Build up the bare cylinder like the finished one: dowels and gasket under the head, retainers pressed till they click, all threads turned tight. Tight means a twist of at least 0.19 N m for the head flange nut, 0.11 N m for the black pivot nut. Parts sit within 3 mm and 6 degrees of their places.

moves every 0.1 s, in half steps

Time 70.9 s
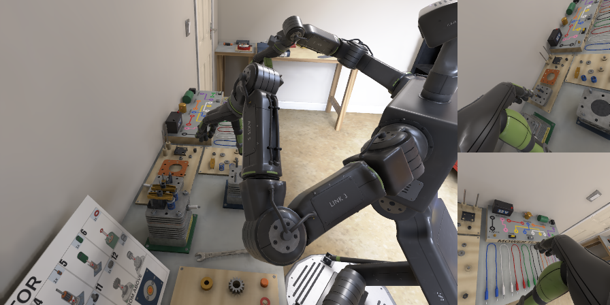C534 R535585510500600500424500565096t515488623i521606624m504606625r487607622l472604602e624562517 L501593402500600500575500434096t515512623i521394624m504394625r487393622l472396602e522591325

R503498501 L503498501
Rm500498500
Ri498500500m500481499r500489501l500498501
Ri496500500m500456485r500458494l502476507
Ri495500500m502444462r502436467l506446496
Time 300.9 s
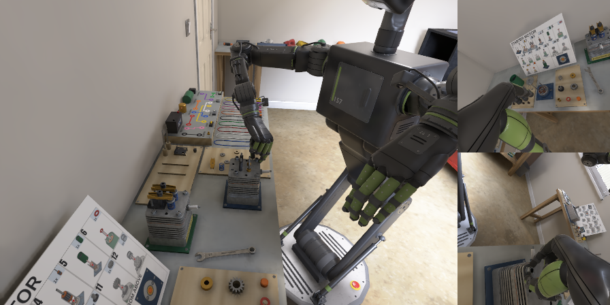C534 R528628436482596480573500431007t515532624i515563625m506545565r490541558l478541552e517568534 L565577334500600501591500542096t515512623i521394624m504394625r487393622l472396602e644575323

R500498504500416500500m500499502r500500501
R498498504500400498500m500500501r500500501
R498498500500404500500
R498498498500418500500
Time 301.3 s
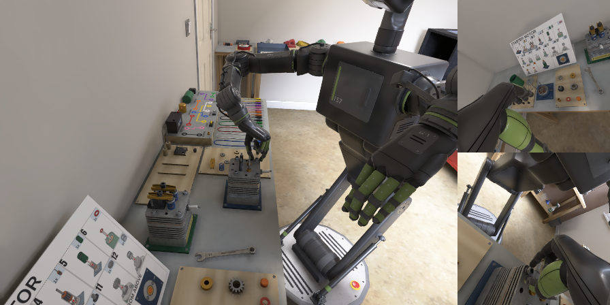C534 R528628435499596473600499493007t515532624i516563625m507545566r490541559l478540553e513575522 L565577334500600501591500542096t515512623i521394624m504394625r487393622l472396602e644575323

R500498500502450500500t501499501m500500502r500500502l500500502
Rt500499501i499500500m500501503r500500504l501500503
Rm500499506l501499503
R500498504500500502500t500499500r500501503l501500502
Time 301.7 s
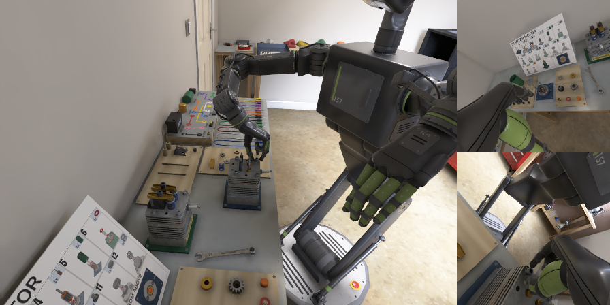C534 R528628435503597474600499508008t515531625i515563626m507544571r490541562l478540556e511575516 L565577334500600501591500542096t515512623i521394624m504394625r487393622l472396602e644575323

Rt500505500i500496500m500499505r500499504l501499504
R500498502498508500500t500505499i500496499
R502498502498520500500t500503500i500497500
R502498504500518500500t500503499i500496499
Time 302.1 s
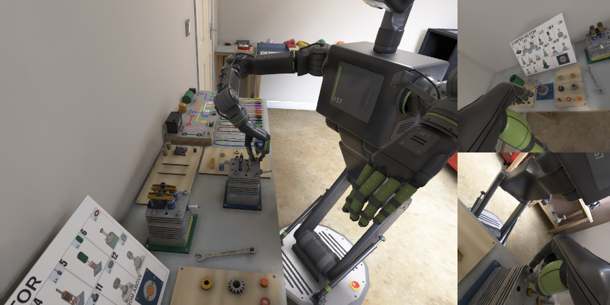C534 R528628435500597474600499499003t515534624i515561626m507544574r490540566l479539559e512575518 L565577334500600501591500542096t515512623i521394624m504394625r487393622l472396602e644575323

R502498504500508500500t501507498i501492498m500500497r500500498l500500498
R502500504500522500500r500500497e503490518
R502500504500548500500t501508498i501492498m500500497l501500497
R504500504498576502500t501508497i501492497m500500497r500500497l501501497
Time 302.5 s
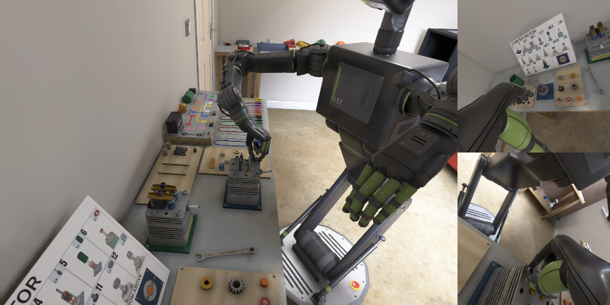C534 R528628435494597475596500474001t514536624i516559625m507544571r490540563l479539557e513574523 L565577334500600501591500542096t515512623i521394624m504394625r487393622l472396602e644575323

R504500504498596502500t502510497i502490497m500500497r500500497e524480571
R504500504498594500500t502511497i502488496m500500497l500500498
R504500502498580498500t502512497i502487496m500500497r500500497l500500498
R504500502500572498500t503512496i502485495m500500497l500500498
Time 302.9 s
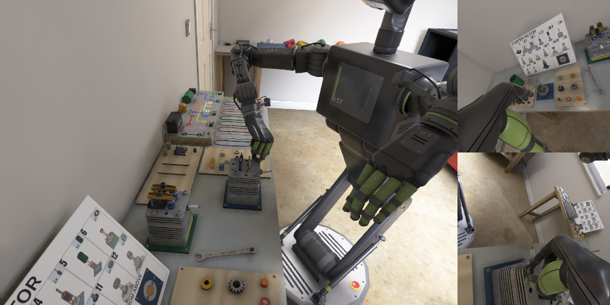C534 R529628436480596483561499421000t514536624i516559625m507544567r490540560l479540554e517570535 L565577334500600501591500542096t515512623i521394624m504394625r487393622l472396602e644575323

R504500502500570500500i502486495m500500497r500501497l500501498e511520516
R504502502500572500500t503511497i502488496m500500497l500501498e512554508
R504502502500574500500t503510497m500500497r500501498e510570494
R504502500500582502500i502489496m500501498r500501498l500501499
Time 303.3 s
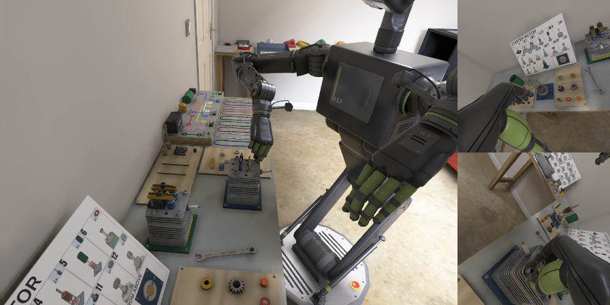C534 R529628435475597496511498401000t514537624i516560625m507544564r490541557l478541552e520579537 L565577334500600501591500542096t515512623i521394624m504394625r487393622l472396602e644575323

R502500500500590502500t504509497l500501499
R500500498500592502500t504508498i502490497r500501499
R500498498500582502500t503509497i502488496r500502499
R502498500500562502500t502511496i502486495
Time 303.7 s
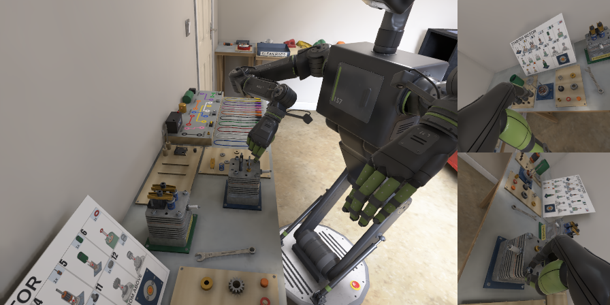C534 R529628435477597510451498413001t515536624i516559625m507545563r490543556l478542551e517590522 L565577334500600501591500542096t515512623i521394624m504394625r487393622l472396602e644575323

R502498502500532502500t503512496
Rt503513496i502486495
hold
hold
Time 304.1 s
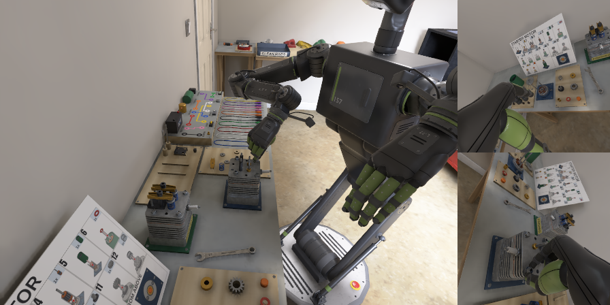C534 R529628435477597512444497418001t515537624i516559625m507545563r490543556l478542551e516592517 L565577334500600501591500542096t515512623i521394624m504394625r487393622l472396602e644575323

R502498504500494500500t501507498i501492498
R502500504500484500500t500501500i500499500
R502500506500464500500t500498500i500502500
R502500506502444500500t500496500i500503500e504462566
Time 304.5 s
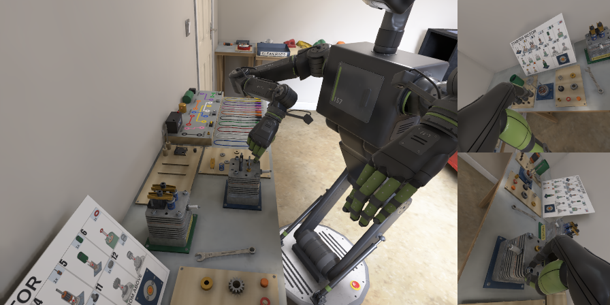C534 R529628435475596508461498408003t515535624i515562626m507545563r490543556l478542551e517590522 L565577334500600501591500542096t515512623i521394624m504394625r487393622l472396602e644575323

R500500508502426500500
R500500508500412498500e514440576
R500500508500414498500i500500499e512444556
R498500506500422498500e505454532
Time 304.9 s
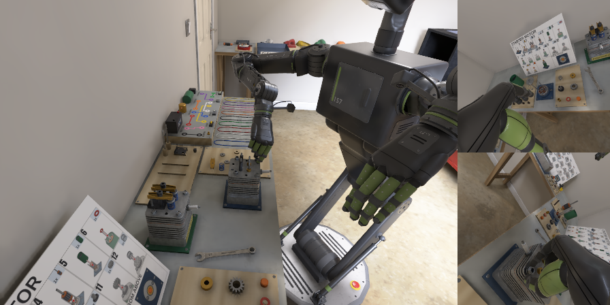C534 R529628436474596494522499402007t515532624i515564625m507545563r490543556l478542551e519579536 L565577335500600501591500542096t515512623i521394624m504394625r487393622l472396602e644575323

R498500504498426498500
R496498504498428498500
R496498504500426500500
R498498502500426500500t500499500i500499500m500500502r500499502l500499501e487512468
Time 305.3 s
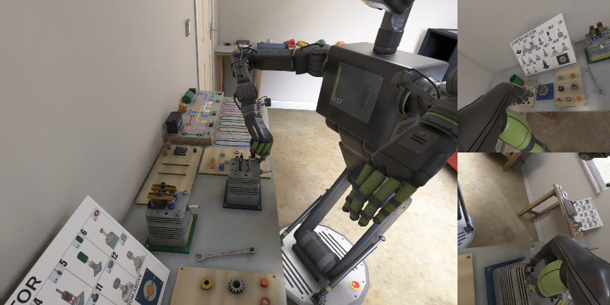C534 R528628436481596481569499427007t515532624i515564625m507545563r490543556l478542551e518574536 L565577334500600501591500542096t515512623i521394624m504394625r487393622l472396602e644575323

R500498502500416500500e484534452
R498498502500402500500
R498498500500400500500i500498500l500500501
R498498500500412500500i500499500m500499501
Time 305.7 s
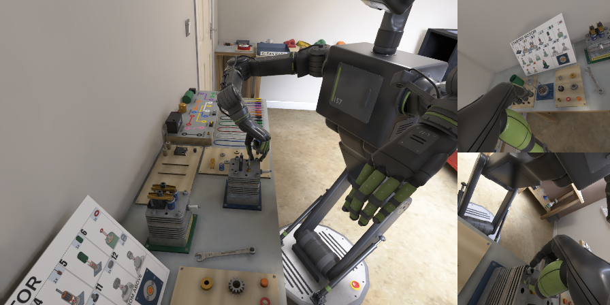C534 R528628435497596473599499488007t515532624i515563625m507545565r490542558l478541552e514579524 L565577334500600501591500542096t515512623i521394624m504394625r487393622l472396602e644575323

R500496500500438500500
Rt500499500m500498503r500498503l500500502
R502498504502494502500m499500505r500498504l501498505
Ri500501500r500497504
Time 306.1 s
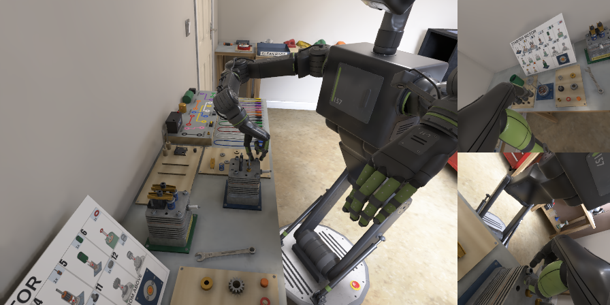C534 R528628435502597474600500508007t515531624i515563625m506543569r490540561l478540556e512580516 L565577334500600501591500542096t515512623i521394624m504394625r487393622l472396602e644575323

Rm499501504r500498503l500500503
R500500502500502500500t500504500i500497500m500500505r500500505l501500503
R500500502500508500500
R500498502500508500500t500504500
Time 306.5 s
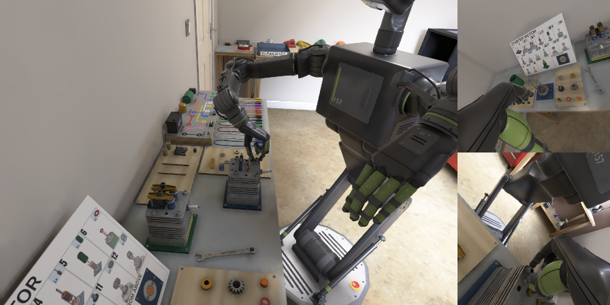C534 R528628435502597474600499504004t515534624i515561625m506543574r490540566l479539559e512580517 L565577334500600501591500542096t515512623i521394624m504394625r487393622l472396602e644575323

Rt500501500i500499500
R502498502498516500500t501504498i501495498m500500499r500501499l500500499
R504500502498542500500t501510497i502490497m500500497r500500497l500500497
R504500504500570500500t501512496i502487496
